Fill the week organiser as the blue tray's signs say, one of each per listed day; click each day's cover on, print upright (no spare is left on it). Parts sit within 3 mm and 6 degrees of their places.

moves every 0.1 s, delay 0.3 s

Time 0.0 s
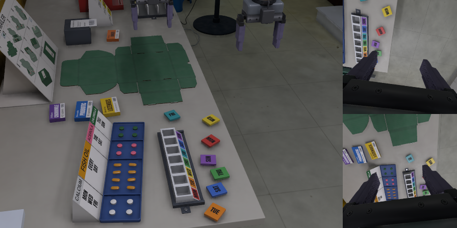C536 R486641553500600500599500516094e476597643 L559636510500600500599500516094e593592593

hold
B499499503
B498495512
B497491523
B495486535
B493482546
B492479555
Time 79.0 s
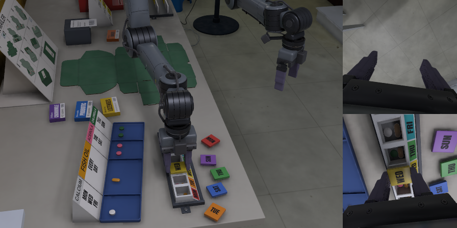C536 R505709467500600500599500516047e476653553 L595688548500600500560500580094e563644631

hold
R501498500
R506491500
R516487500500498500500
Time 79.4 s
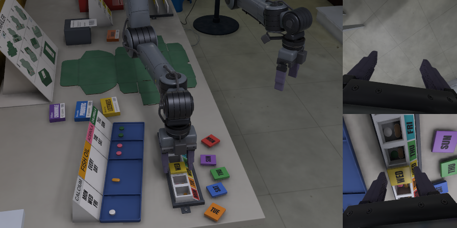C536 R505709467500600500599500517059e476653553 L595688548500600500560500580094e563644631

R534490500500496500500
R549497501500495500500
R556502502500494500500
R551508502500494500500
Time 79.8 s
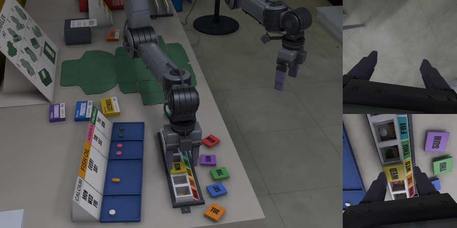C536 R513705467500600500598500519059e478652551 L595688548500600500560500580094e563644631

R535517501500496500500
R518523500500497500500
R506521501
R502514501
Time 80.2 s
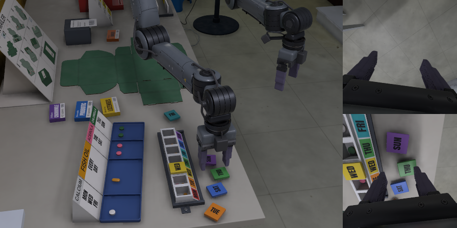C536 R534709468500600500596500527059e487649545 L595688548500600500560500580094e563644631

hold
R500501500
hold
hold
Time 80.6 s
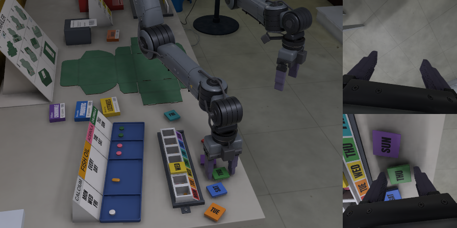C536 R535715468500600500596500529059e489648544 L595688548500600500560500580094e563644631

R499500500500500500478
hold
R500500500
hold
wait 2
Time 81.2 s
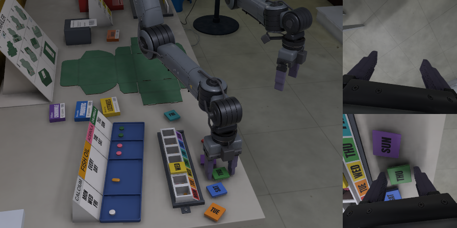C536 R535715468500600500596500529059e489648545 L595688548500600500560500580094e563644631

hold
hold
R500496500
R499485500500501500500
R494475501
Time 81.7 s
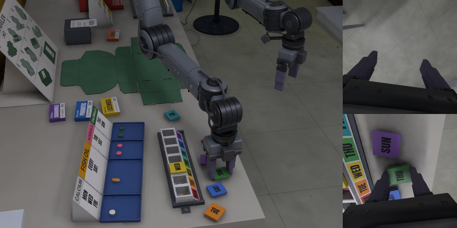C536 R535715468500600500596500529045e489648545 L595688548500600500560500580094e563644631

R481473505500503500500
R467478510500504500500
R453488514500505500500
R447497515500505500500
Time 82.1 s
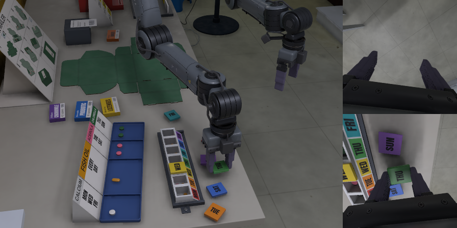C536 R532706469500600500597500526045e485650547 L595688548500600500560500580094e563644631

R449502515501505500500
R458504512501504500500
R475507507500503501500
R489509503
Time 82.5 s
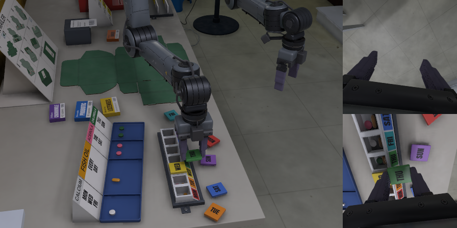C536 R510703475501600500598499519045e474654558 L595688549500600500560500580094e563644631

R497506501
R499502500
hold
hold
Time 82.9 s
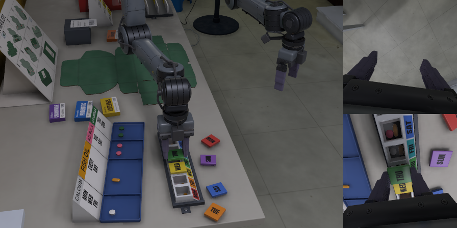C536 R503706477500600500599500516045e471654562 L595688548500600500560500580094e563644631

R501502500
R501504500
R501507500
R500509501
R499513503
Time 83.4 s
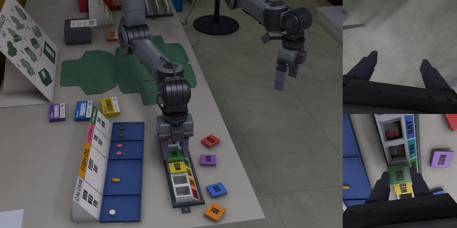C536 R503707477500600500599500516045e471654562 L595688548500600500560500580094e563644631

R498517506
R497518507
R497516507
R498508504
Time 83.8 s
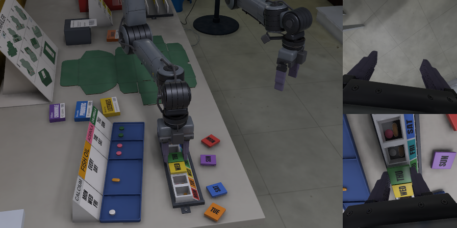C536 R503709477500600500599500516045e472654563 L595688548500600500560500580094e563643631

R500502501
R500500500
hold
hold
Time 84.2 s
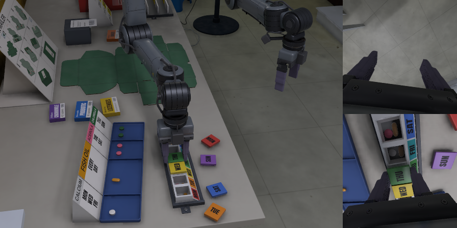C536 R503709477500600499599500516045e472654563 L595688548500600500560500580094e563644631

hold
R500500501501500500514
hold
hold
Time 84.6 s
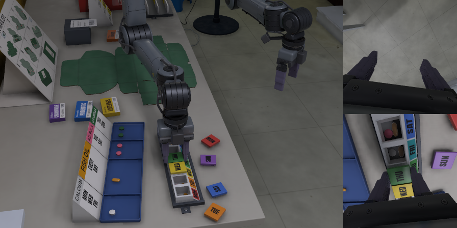C536 R503709477500600499599500516045e472654562 L595688548500600500560500580094e563644631

R499500500
hold
hold
R500499501
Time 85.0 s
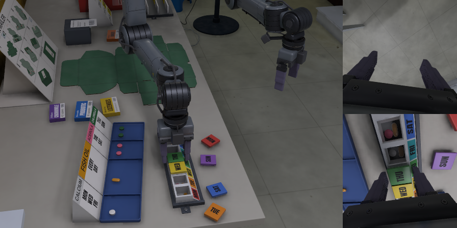C536 R503709478500600499599500516059e472654562 L595688548500600500560500580094e563644631

R500493506500504500500
R500487514500509500500
R499490532500518500500
R498496549500527500500
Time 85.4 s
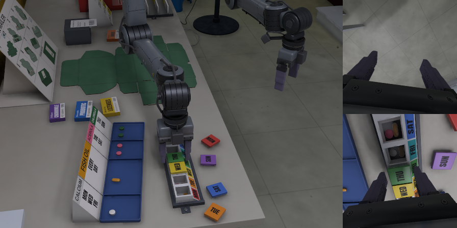C536 R503708478500600500599500514059e471654563 L595688548500600500560500580094e563644631

R498500560501532500500
R498500563501533500500
R498500563500534500500e457488530
R497501563500535500500
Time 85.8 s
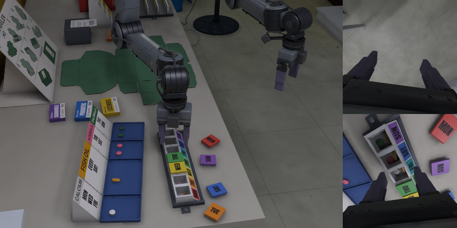C536 R502705498500600500597500477059e460654576 L595688549500600500560500580094e563644631

R497503562501534500500
R498506558501532500500
R499514542500527500500
R499523524500519500500
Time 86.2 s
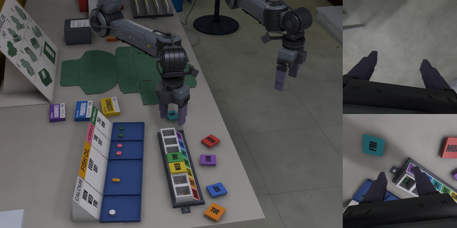C536 R501705526500600500573500431059e441648588 L595688548500600500560500580094e563643631

R501522511501510500500
R501516504
R500508499
hold
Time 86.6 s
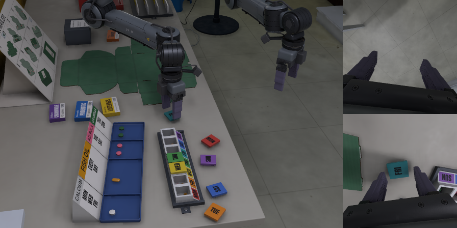C536 R501713539500600500549500413059e441645597 L595688549500600500560500580094e563643631

hold
hold
R500500500500500500478
hold
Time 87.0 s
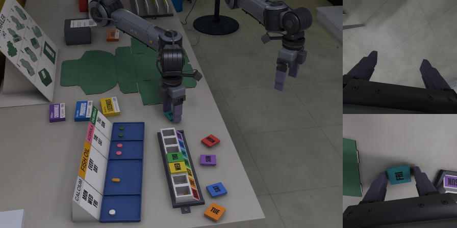C536 R501715539500600500549500413059e444645599 L595688548500600500560500580094e562643631

hold
hold
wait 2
R500498500
R500486498499496500500
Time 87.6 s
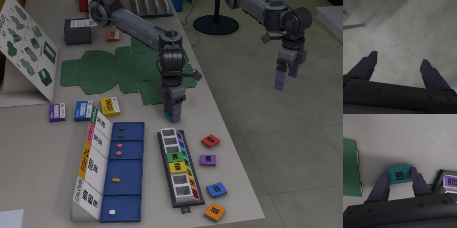C536 R501715539500600500549500413045e444645599 L595688548500600500560500580094e562643631

R500474495499491500500
R499472480500481500490
R500476464501472500500
R503486450501465500500
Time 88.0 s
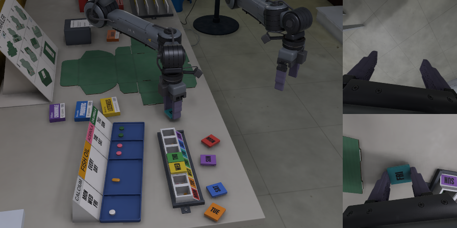C536 R501709538500600499554499416045e436644592 L595688549500600500560500580094e563643631

R502496441500462500500
R501500437500461500500
R500500438500461500500
R500501442499463500500
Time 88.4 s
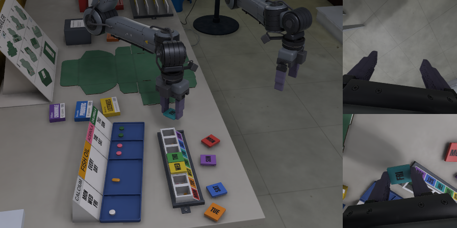C536 R501703517500600500588500453045e446650584 L595688548500600500560500580094e563643631

R500502449499468500500
R500506466499478500500
R500510483499489500500
R500508496499496500500
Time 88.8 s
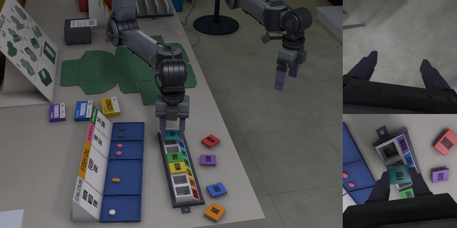C536 R502703492500600501600500506045e463654572 L595688548500600500560500580094e563643631

R500503500500499500500
hold
hold
R500501501
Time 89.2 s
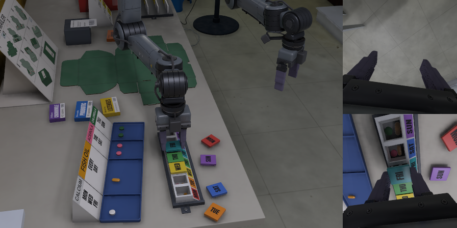C536 R502706488500600500599500516045e466654570 L595688549500600500560500580094e563643631

R500504502
R500507501
R500509501
R499512503
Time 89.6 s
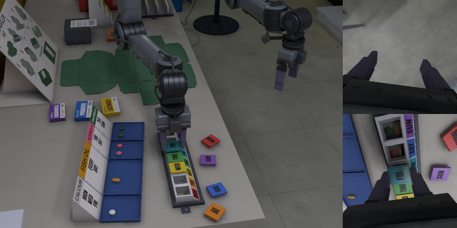C536 R502707488500600500599500516045e467654570 L595688548500600500560500580094e562643631

R497516506
R497517507
R497515506
R498509504
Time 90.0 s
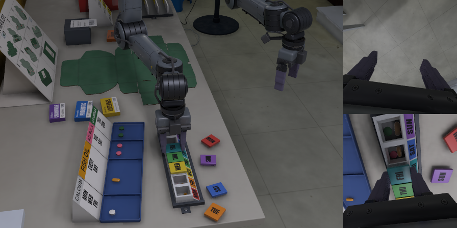C536 R502709488500600500599500516045e467654571 L595688548500600500560500580094e562643631

R499502501
R500501500
hold
hold
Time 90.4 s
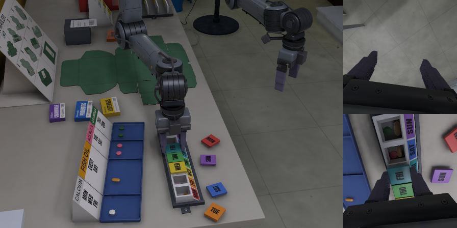C536 R502709488500600499599500516045e467655571 L595688548500600500560500580094e562644631

hold
R500501500501500500510
R500501500501500500508
hold
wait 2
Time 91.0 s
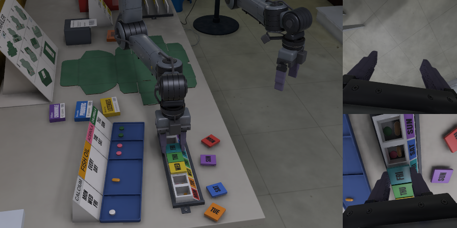C536 R502709488500600499599500516045e467654571 L595688548500600500560500580094e563643631

hold
R500498499
R503492496500499500500
R509487489500498500500
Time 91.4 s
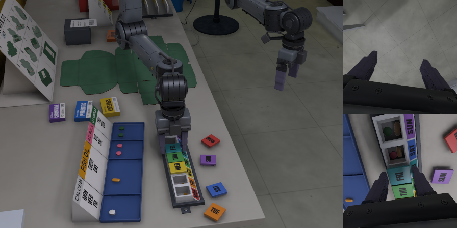C536 R502709488500600500599500516053e467654571 L595688548500600500560500580094e563643631

R521490475500496500500
R532495462500494500500
R539498454500493500500
R540500451500493500500
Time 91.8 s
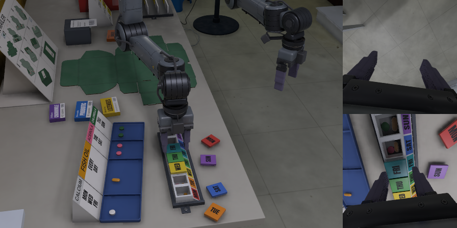C536 R506705482500600500598500520053e470654564 L595688549500600500560500580094e562643631

R540502452499492500500
R538505456499492500500
R528514468500494500500
R516523481500496499500
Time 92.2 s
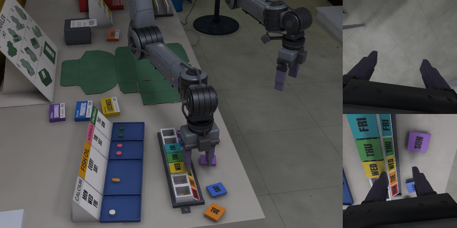C536 R524705461500600500595500531053e485648542 L595688548500600500560500580094e563643631

R506523493
R501517499
R500509501499500500500
R500503501
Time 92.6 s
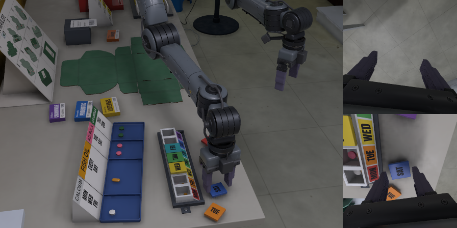C536 R532713451500600501593500537053e494641531 L595688548500600500560500580094e563643631

hold
hold
R500500500500500500484
hold
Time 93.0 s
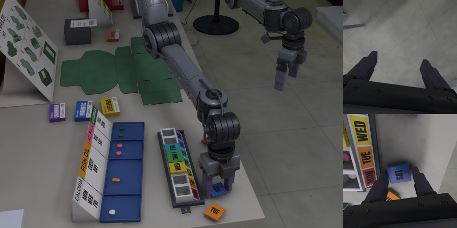C536 R532715452500600500593500537053e494641531 L595688548500600500560500580094e562643631

hold
hold
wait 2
R500494500
R500481500
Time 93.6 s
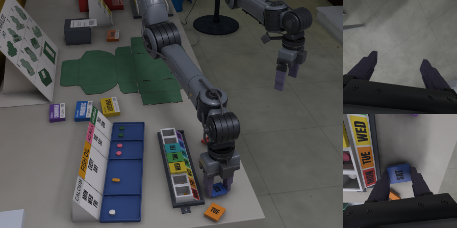C536 R532715452500600500593500537045e494641531 L595688548500600500560500580094e563643631

R497474503
R493474510500502500500
R485481522500504500500
R475491536501505500500
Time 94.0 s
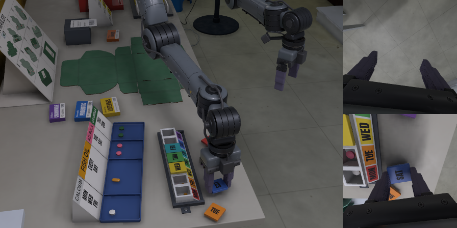C536 R532708452500600500593500537045e492642533 L595688548500600500560500580094e562643631

R468498546501505500500
R465501550501506501500
R465501550501507501500
R465501550500507500500
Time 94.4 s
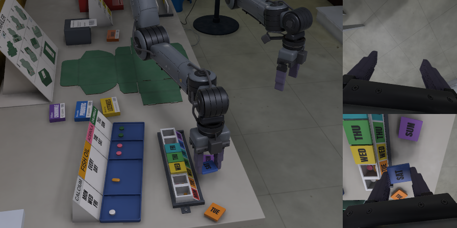C536 R522702466501600500595500531045e481650547 L595688548500600500560500580094e563643631

R466502548500506500500
R469503544501506500500
R477505532501505500500
R488509517
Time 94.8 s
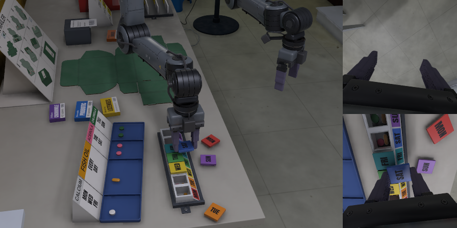C536 R507703488500600499598500521045e466654568 L595688548500600500560500580094e563643631

R496509507
hold
hold
hold
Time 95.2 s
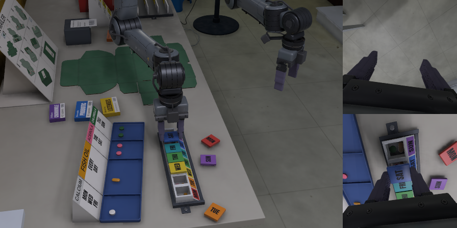C536 R500706497500600500599500517045e462654578 L595688548500600500560500580094e563643631

R500502500
R500504500
R500507501
R500509501
R499512503
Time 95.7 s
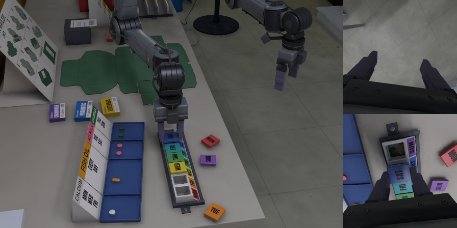C536 R500707497500600500599500517045e462654579 L595688548500600500560500580094e562643631

R497516505
R497517506
R497515506
R498508503
